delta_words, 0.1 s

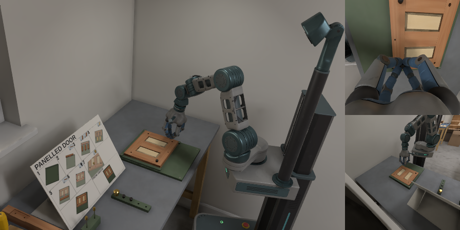R 84 948 1392, -15 99 1, -38 -7 92, 8, tips 0 -13 157, 13 0 157, 0 15 157, -14 0 157. Base. Camera 1850, 5 51 86, 100 -10 0

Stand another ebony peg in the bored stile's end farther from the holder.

R right 10 down 11 away 37 tipright 8 close 8t500511494i483500490m500483490r516500490 B500500500
